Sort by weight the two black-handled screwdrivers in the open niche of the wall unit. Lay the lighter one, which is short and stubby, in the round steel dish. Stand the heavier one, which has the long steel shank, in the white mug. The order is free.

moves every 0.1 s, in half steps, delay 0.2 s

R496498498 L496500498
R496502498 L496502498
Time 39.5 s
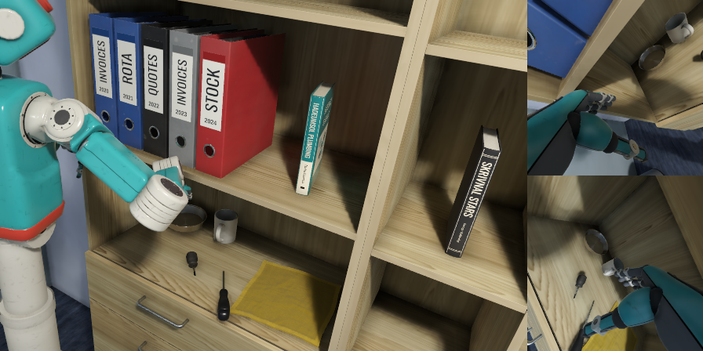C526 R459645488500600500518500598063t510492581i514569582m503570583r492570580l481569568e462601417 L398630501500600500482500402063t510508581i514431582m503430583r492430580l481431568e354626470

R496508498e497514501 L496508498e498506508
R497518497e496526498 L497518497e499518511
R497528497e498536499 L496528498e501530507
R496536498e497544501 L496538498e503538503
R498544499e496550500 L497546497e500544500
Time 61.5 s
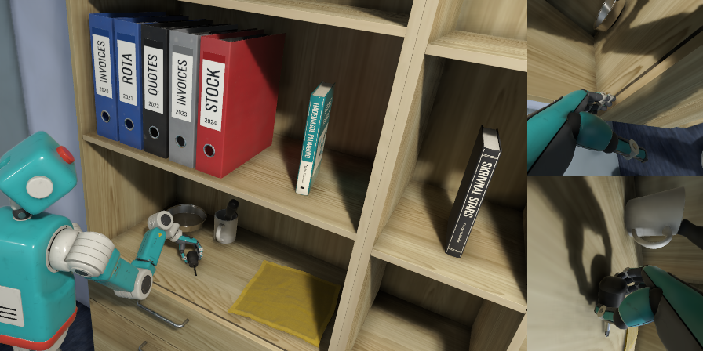C526 R467710518528589463580500559029t511513582i514552583m502551583r492547581l482548573e434697471 L398707501500600500482500402063t510508581i514431582m503430583r492430580l481431568e356705470

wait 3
R498498499
hold
R498498499
hold
hold
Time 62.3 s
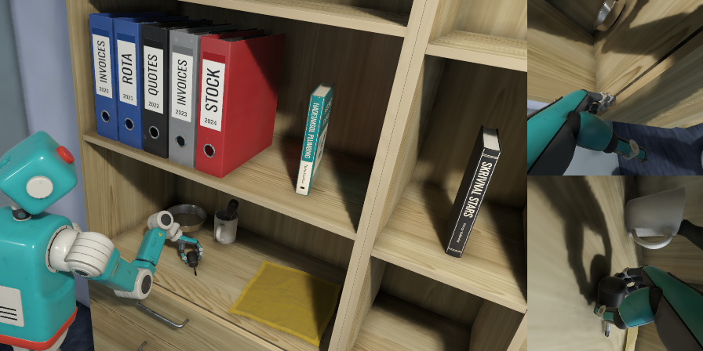C526 R467710518528589463580500559029t511512582i514552583m503550583r492547581l482547573e434697471 L398707501500600500482500402063t510508581i514431582m503430583r492430580l481431568e356705470

R498488499
R497476501500498500500
R494464508501492498500
R488456516501486498500
R485454528503476499500t499523493i499489498r501495499
R482458538503468497500
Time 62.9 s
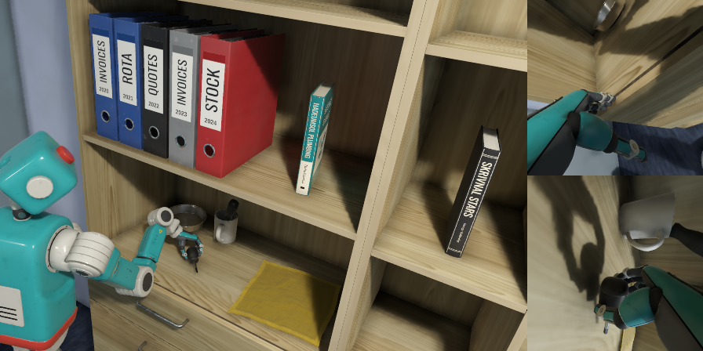C526 R467706519529589463579500561028t511513582i514551583m503550583r491547581l482547573e434696473 L398707501500600500482500402063t510508581i514431582m503430583r492430580l481431568e356705470

R480462544503464497500
R477468545503462497500
R476474546503462497500
R478480547503462497500e514480513
R479486545503462497500e516480512
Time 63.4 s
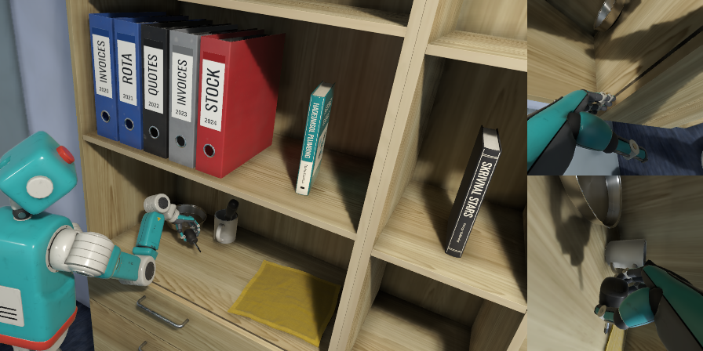C526 R463696530539589475559497581028t510512582i514550583m503550583r492547581l482547573e434691478 L398707501500600500482500402063t510508581i514431582m503430583r492430580l481431568e356705470

R481488546503462497500
R479488545505462498500
R477488545505462498500
R479488545503460497500
R481490546503460497500e513472515
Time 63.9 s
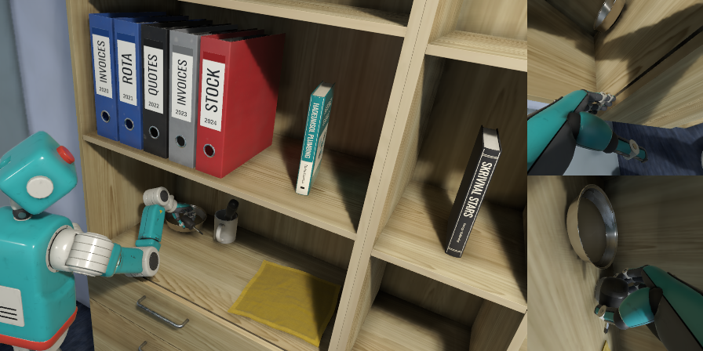C526 R458692543547588493527493596028t510512582i514550583m503550583r492547581l482547573e436687482 L398707501500600500482500402063t510508581i514431582m503430583r492430580l481431568e356705470

R479496545503462497500e513472515
R479500545503462497500
R479504545503462497500
R479504545503462497500
R480504544503464497500
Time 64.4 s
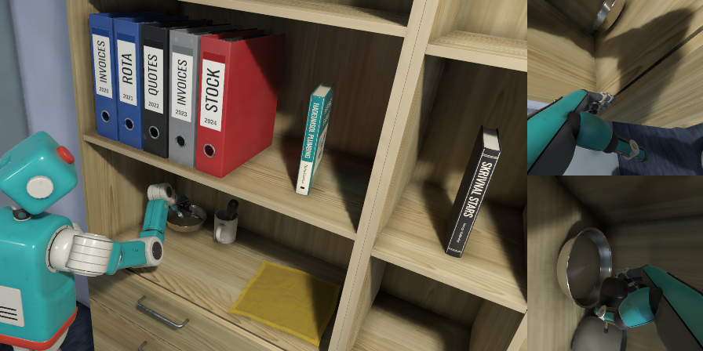C526 R453691557548587513491490599028t510512582i514550583m503550583r492547581l482547573e438681485 L398707501500600500482500402063t510508581i514431582m503430583r492430580l481431568e356705470

R481504540503466497500
R486504531503472499500
R489502519503480499500
hold
hold
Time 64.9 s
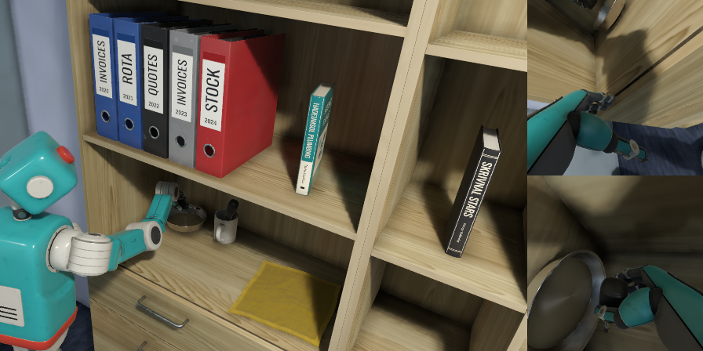C526 R449693569542586530461488591028t510512582i514550583m503550583r492547581l482547573e436672491 L398707501500600500482500402063t510508581i514431582m503430583r492430580l481431568e356705470

hold
R496498494
hold
R495506496
R496516494
R496528494500498500500
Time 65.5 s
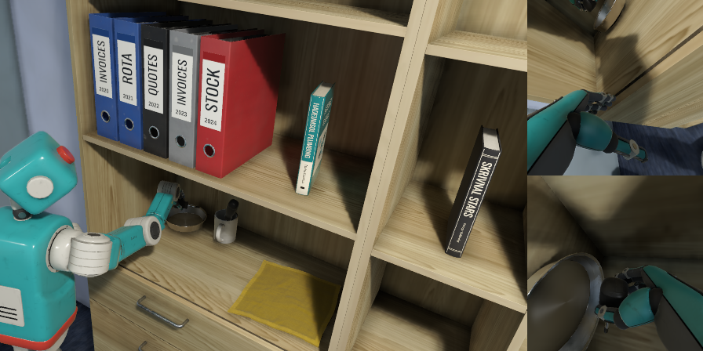C526 R449693571541585532457487590028t510512582i514550583m503550583r492547581l482547573e435670492 L398707501500600500482500402063t510508581i514431582m503430583r492430580l481431568e356705470

R496534494
R496536494
R494534493
R494526493
R497518492
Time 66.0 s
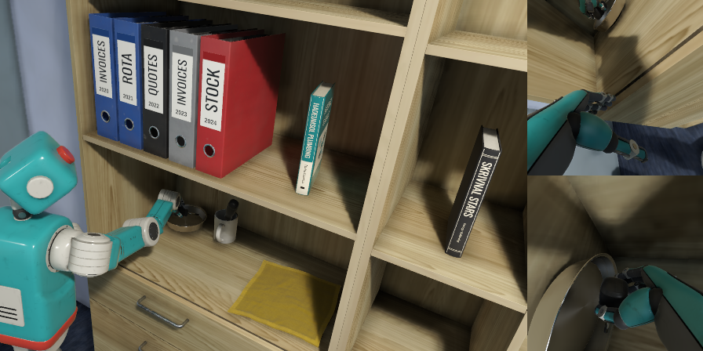C526 R448702571541585532457487589028t510512582i514550583m503550583r492547581l482547573e434670492 L398707501500600500482500402063t510508581i514431582m503430583r492430580l481431568e356705470

R497510492t501523493m499492498
R495506491t501518495i499492498m499494498r501496499
Rt500506499i500497500m500498500r500499500
Rt500499500i500501500m501501500r500501500l500501500
R497498492t499497500i500503500m501503500r500504500l500504500
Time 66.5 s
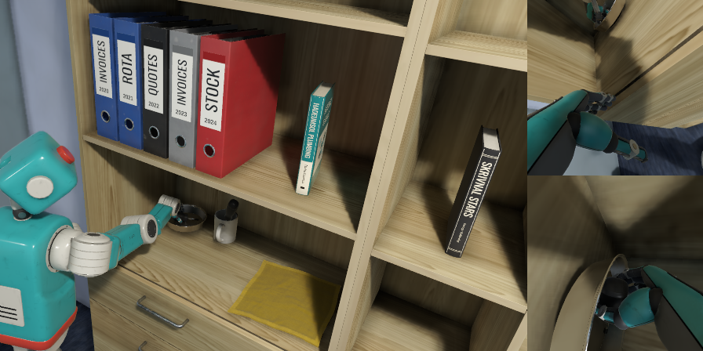C526 R448706571541585532457487589028t510512582i514551582m502550583r492546581l482547573e433669493 L398707501500600500482500402063t510508581i514431582m503430583r492430580l481431568e356705470

Rt500496500i500505500m501505500r500506500l500506500
Rt500488500i500511500m500511500r500514500l500512499
Rt500491500i500508500m500508500
Ri500504500m499505500r500507499
Rt500499500l500502499
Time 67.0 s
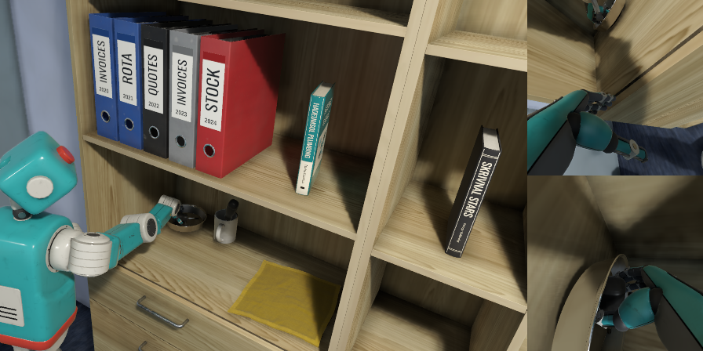C526 R448707571541585532457487589046t510503582i514560583m503558583r492557581l481558572e432668493 L398707501500600500482500402063t510508581i514431582m503430583r492430580l481431568e356705470

Ri500499500
Rt500501500
Rl500502499
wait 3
R496486494
R496476494
R495466491
R496456489
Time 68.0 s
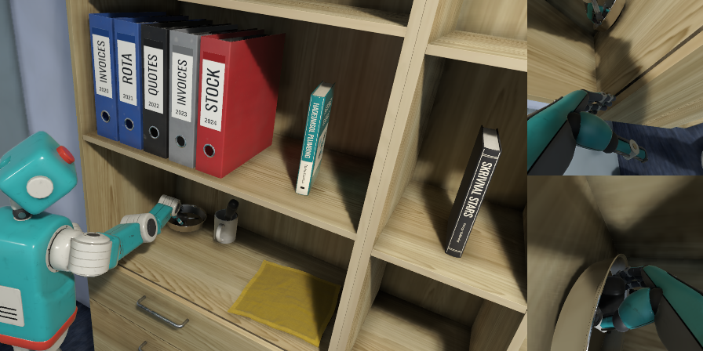C526 R448706571541585532457487589050t510501582i514560583m503561583r492561580l482560572e432668493 L398707501500600500482500402063t510508581i514431582m503430583r492430580l481431568e356705470

R495446491
R493440490
R490436489
R488436488
R490446489
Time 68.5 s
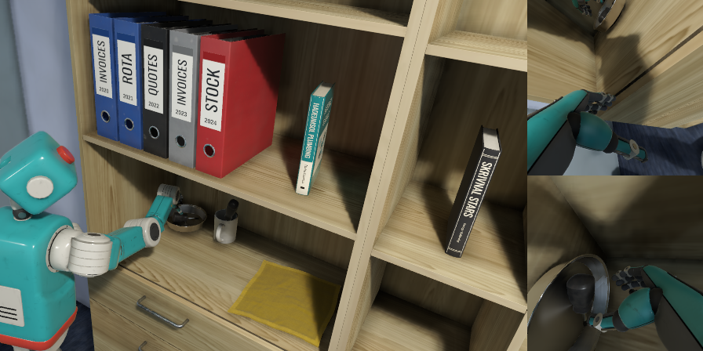C526 R448694571541585532457487589050t510501582i514560583m503561583r492561580l482560572e435671491 L398707501500600500482500402063t510508581i514431582m503430583r492430580l481431568e356705470

R491460491
R494478493
hold
R497496497
hold
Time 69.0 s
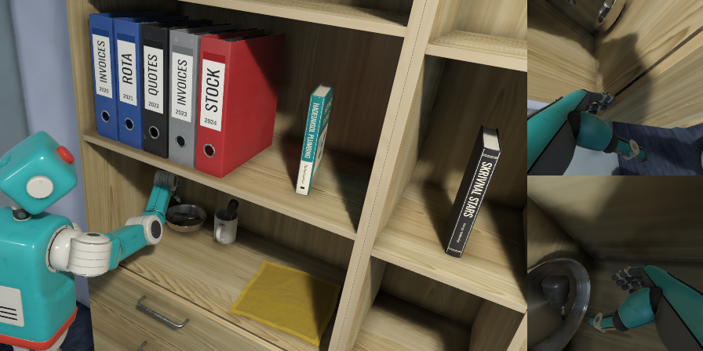C526 R446682569541585532457487589050t510501582i514560583m503561583r492561580l482560572e436669492 L398707501500600500482500402063t510508581i514431582m503430583r492430580l481431568e356705470

hold
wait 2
R496500494
hold
R496498494
hold
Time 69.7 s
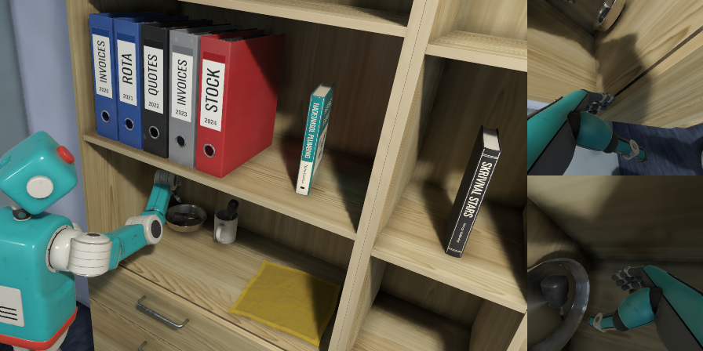C526 R446682569541585532457487589050t510501582i514560583m503561583r492561580l482560572e436669492 L398707501500600500482500402063t510508581i514431582m503430583r492430580l481431568e356705470

hold
hold
hold
hold
hold
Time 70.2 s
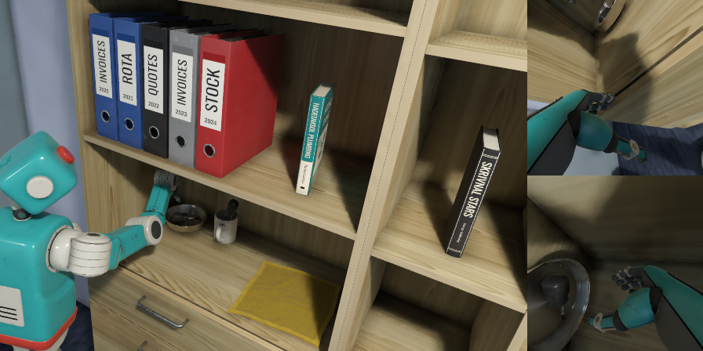C526 R446682569541585532457487589050t510501582i514560583m503561583r492561580l482560572e436669492 L398707501500600500482500402063t510508581i514431582m503430583r492430580l481431568e356705470

hold
hold
hold
hold
hold
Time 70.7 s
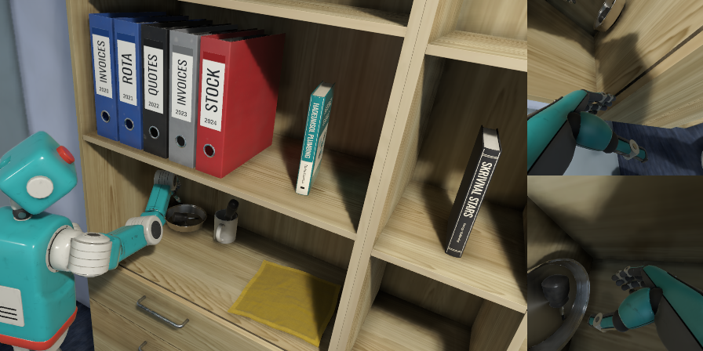C526 R446682569541585532457487589050t510501582i514560583m503561583r492561580l482560572e436669492 L398707501500600500482500402063t510508581i514431582m503430583r492430580l481431568e356705470

done
